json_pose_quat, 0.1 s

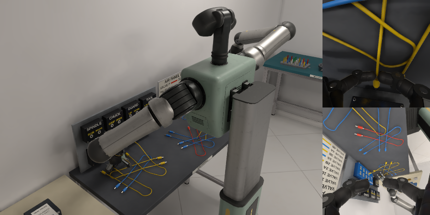R 348 -493 346, 18 55 -82, -95 32 0, 20, tips 0 -20 129, 23 99 132, 0 18 131, -23 103 129. L 541 218 17, 40 -1 -92, -12 99 -6, 2, tips 0 12 129, 23 -96 135, 0 -8 130, -23 -93 137. Base. Camera -527 971 1077, 60 -65 -47, -74 -67 -2
{"right": {"position": [0.348, -0.493, 0.346], "rotation": [0.243, -0.557, 0.774, 0.178], "gripper": 0.020, "thumb": [0.000, -0.020, 0.129], "index": [0.023, 0.099, 0.132], "middle": [0.000, 0.018, 0.131], "ring": [-0.023, 0.103, 0.129]}, "left": {"position": [0.541, 0.218, 0.017], "rotation": [0.203, -0.063, 0.977, -0.017], "gripper": 0.002, "thumb": [0.000, 0.012, 0.129], "index": [0.023, -0.096, 0.135], "middle": [0.000, -0.008, 0.130], "ring": [-0.023, -0.093, 0.137]}, "base": [0.000, 0.000, 0.000]}

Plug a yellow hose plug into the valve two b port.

{"right": {"thumb": [0.000, -0.020, 0.128], "index": [0.023, 0.104, 0.128], "middle": [0.000, 0.019, 0.131]}, "left": {"position": [0.532, 0.211, 0.054], "rotation": [0.204, -0.063, 0.977, -0.016], "gripper": 0.000, "thumb": [0.000, 0.006, 0.126], "index": [0.023, -0.089, 0.140], "middle": [0.000, 0.002, 0.125], "ring": [-0.023, -0.089, 0.140]}}
